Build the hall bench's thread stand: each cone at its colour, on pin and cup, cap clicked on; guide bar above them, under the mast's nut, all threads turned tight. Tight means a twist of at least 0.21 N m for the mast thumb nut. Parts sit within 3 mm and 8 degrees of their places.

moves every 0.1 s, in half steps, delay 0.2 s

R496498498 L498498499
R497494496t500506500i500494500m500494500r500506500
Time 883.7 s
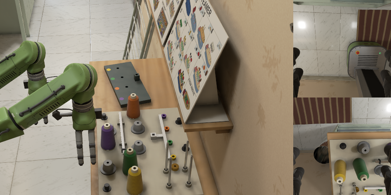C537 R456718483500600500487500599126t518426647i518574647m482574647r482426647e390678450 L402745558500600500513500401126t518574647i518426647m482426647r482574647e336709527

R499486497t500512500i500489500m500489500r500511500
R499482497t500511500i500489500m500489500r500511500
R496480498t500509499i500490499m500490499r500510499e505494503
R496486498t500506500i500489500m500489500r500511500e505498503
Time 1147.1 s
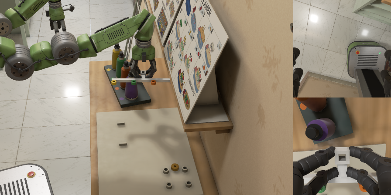C537 R498731605500600506600500493015t519485645i518516645m482513644r482487644e426684578 L392745705500600500539500408126t518574647i518426647m482426647r482574647e337709658

R482426567502566501500e500454540 Le502502501
R486424569500566500500e505448543 Le504504502
R487424570500564500500t500533480i500454466m500463476r500536477e508442547 Le504506502
R488422572500560500500
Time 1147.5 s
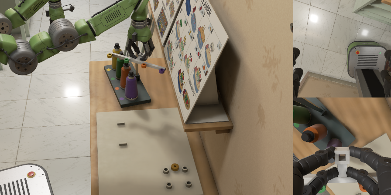C537 R495717619503600505585500447015t519485645i518516645m482513644r482487644e425674586 L392745706500600500539500408126t518574647i518426647m482426647r482574647e337709658

R487428570500556500500e508442547
R485440566501550498500
R484456559501542498500
R482474545501534498500e498476530
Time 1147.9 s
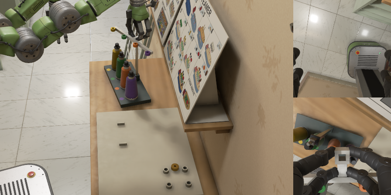C537 R493702635505600503556500417015t519485645i518516645m482513644r482487644e426661595 L392745706500600500539500408126t518574647i518426647m482426647r482574647e337710658

R481490533501526498500e497498523
R483504521502518501500
R488510510502510501500
R490512502500506500500
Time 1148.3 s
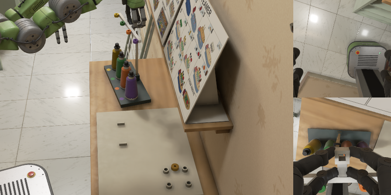C537 R490697644506600502535499406015t519485645i518516645m482513644r482487644e425658600 L392745706500600500539500408126t518574647i518426647m482426647r482574647e337709658

R494510499
hold
R497502496
hold
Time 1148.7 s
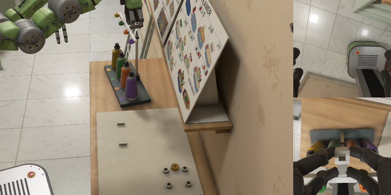C537 R488700645506600501532499405015t519485645i518516645m482513644r482487644e424660601 L392745706500600500539500408126t518574647i518426647m482426647r482574647e337709658

Rt499533479i500454465m500463477r500536478
hold
hold
R496498494
hold
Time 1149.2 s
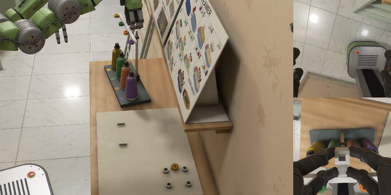C537 R489700645506600501532499405015t518485645i518516645m482513644r482488644e424660601 L392745706500600500539500408126t518574647i518426647m482426647r482574647e337709658

R496500494
hold
hold
hold
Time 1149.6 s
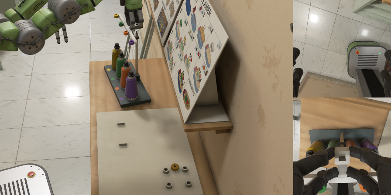C537 R488700645506600501532499405015t518485645i518516645m482513644r482488644e424660600 L392745706500600500539500408126t518574647i518426647m482426647r482574647e337709658

R496502498
R496506498
R496510498
R495510497
R496510496
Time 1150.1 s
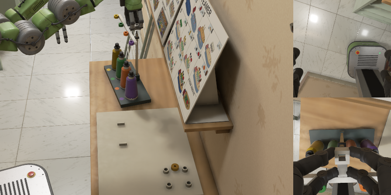C537 R488701645506600501532500405015t518485645i518516645m482513644r482488644e424661600 L392745706500600500539500408126t518574647i518426647m482426647r482574647e337709658

R497508496
R497506496i500454464r500535479
R497508496
R497512496
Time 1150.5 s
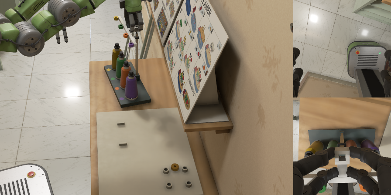C537 R488703645506600501532499405015t518485645i518516645m482513644r482488644e424663600 L392745706500600500539500408126t518574647i518426647m482426647r482574647e337709658

R497516496
R496518498
R496516498
R497510496
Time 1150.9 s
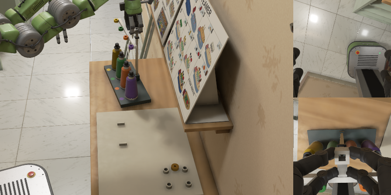C537 R488706645506600502532500405015t518485645i518516645m482513644r482487644e424665600 L392745706500600500539500408126t518574647i518426647m482426647r482574647e337709658

hold
hold
hold
R497504496497500501500
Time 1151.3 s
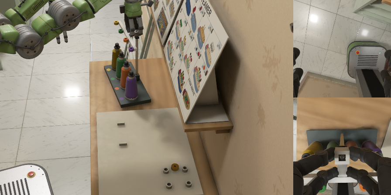C537 R488708645506600502532499405015t518485645i518516645m482513644r482487644e424667600 L392745706500600500539500408126t518574647i518426647m482426647r482574647e337709658

R496510498
R496512498
R497508496t501526486i500463477m500471485r500528486
R497504496t500509496i500485494m500489496r500510496
Rt500499500i500500501m500501500r500499500
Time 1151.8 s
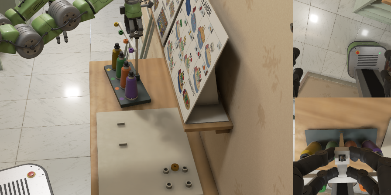C537 R488711645506600500532498405015t518485645i518516645m482513644r482487644e424668601 L392745706500600500539500408126t518574647i518426647m482426647r482574647e337709658

Rt499499500i500501500
Rt500499500i500501500m500501500r500499500
Rt500499500i500501500m500501500r500499500
Rt500494500i500505500m500507500r500493500
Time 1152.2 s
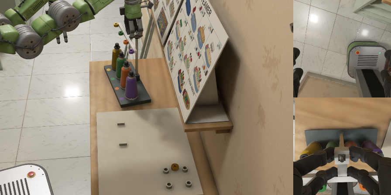C537 R488711645506600500532498405020t518482645i518518646m482515645r482485645e424668601 L392745706500600500539500408126t518574647i518426647m482426647r482574647e337709658

Rt500492501i500507500m500510501r500490501
Rt500494501
Ri500504501r500495501
hold
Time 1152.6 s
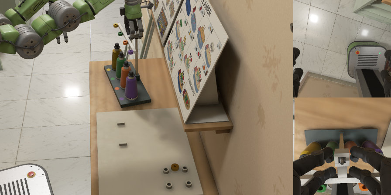C537 R488711645506600500532498405031t518476646i518523646m482522646r482478645e424668601 L392745706500600500539500408126t518574647i518426647m482426647r482574647e337709658

hold
R499480497
R499460497e505478503
R502444492502498496500e504472500
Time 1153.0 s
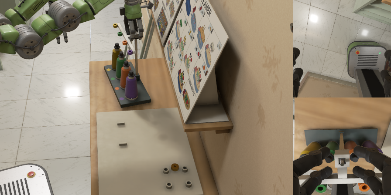C537 R488710645505600500532498405035t518475646i518526647m482525646r482475646e424667601 L392745706500600500539500408126t518574647i518426647m482426647r482574647e337709658

R505446485503496495500
R513460470503488490500
R517480453505480485500
R519494427508472484500
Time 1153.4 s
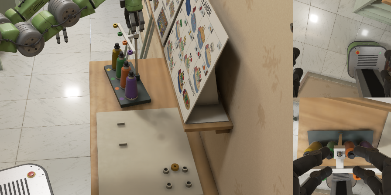C537 R490700642510600502536498407035t518475646i518526647m482525646r482475646e424663599 L392745706500600500539500408126t518574647i518426647m482426647r482574647e337709658

R516500401509468482500t500497500i500502499m500503500r500497500e486560430
R510506386509464487500i500502499e479548420
R504510384507464490500i500502500e478536419
R504516386505462494500e489536428 Le504498502
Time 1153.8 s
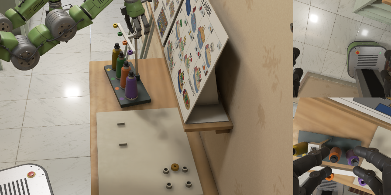C537 R494700625520597512555499417039t518472646i518527646m482527646r482473646e420675586 L392745706500600500539500408126t518574647i518426647m482426647r482574647e337710658

R504530388504458497500
R508544394500456500500
R510554400496454503500
R511564407493452505500
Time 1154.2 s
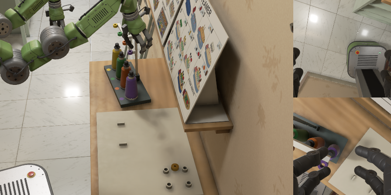C537 R495705602519596520577498436041t518472646i518528647m482528646r482472646e418683571 L392745705500600500539500408126t518574647i518426647m482426647r482574647e337709658

R513568412493450505500
R515572416488448505500e521512466
R516572419484446505500
R518570420480442504500
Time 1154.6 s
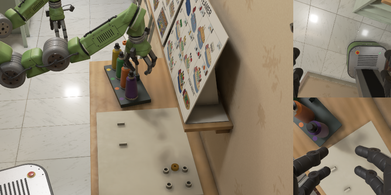C537 R498720584508598520594499467041t518472646i518528647m482528646r482472646e422688563 L392745705500600500539500408126t518574647i518426647m482426647r482574647e337709658

R521568419477440502500e529522483
R523558418474438498500e528526485
R524546416473436496500
R527534415473436491500
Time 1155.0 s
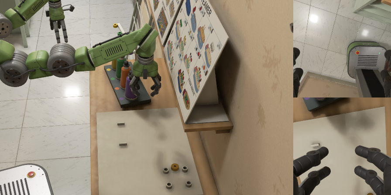C537 R502734567500600507600500510041t518472646i518528647m482528646r482472646e428691558 L392745705500600500539500408126t518574647i518426647m482426647r482574647e337710658

R528526413474436489500
R530518414474436485500
R530514414475436483500
R531512411477436479500
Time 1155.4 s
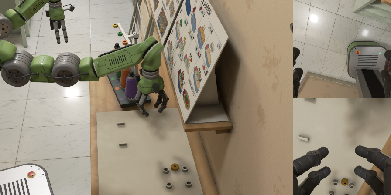C537 R509740548507599490585499553041t518472646i518528647m482528646r482472646e430700555 L392745705500600500539500408126t518574647i518426647m482426647r482574647e337710658

R533512411480436477500
R533516411483436476500
R533520411484436474500
R535526412487438473500
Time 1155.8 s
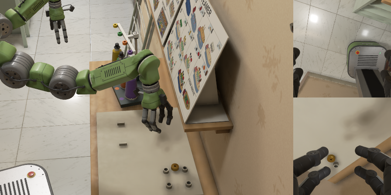C537 R516744530526595485552499585041t518472646i518528647m482528646r482472646e427709547 L392745705500600500539500408126t518574647i518426647m482426647r482574647e337710658

R535530417491442473500
R531536433496454478500
R524538452497466483500
R517538475498480490500
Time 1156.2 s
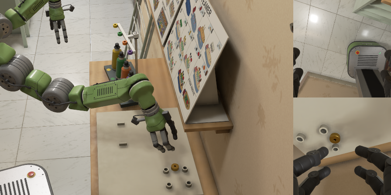C537 R524751513545589494514499599041t518472646i518528647m482528646r482472646e424714537 L392745705500600500539500408126t518574647i518426647m482426647r482574647e337710658

R511534492
R506520501
R501504503499500497500
hold
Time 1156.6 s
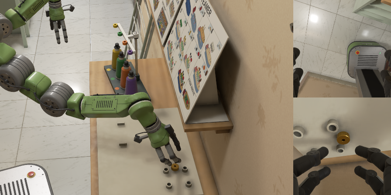C537 R527758510549587498505500600041t518472646i518528647m482528646r482472646e424715535 L392745705500600500539500408126t518574647i518426647m482426647r482574647e337710658

R497496501
hold
hold
R498498504
R497496505
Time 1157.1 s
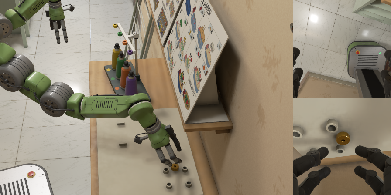C537 R527758510550587498505500600041t518472646i518528647m482528646r482472646e423715535 L392745705500600500539500408126t518574647i518426647m482426647r482574647e337710658

R497496505
hold
hold
R506512501e503482499
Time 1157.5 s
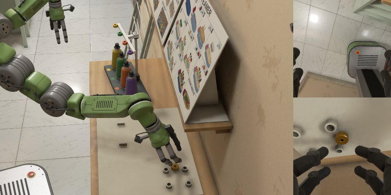C537 R528758510550587498505500600041t518472646i518528647m482528646r482472646e423715535 L392745705500600500539500408126t518574647i518426647m482426647r482574647e337710658

R516528499e510478498
R518540500e514480498
R515546501
R513536500
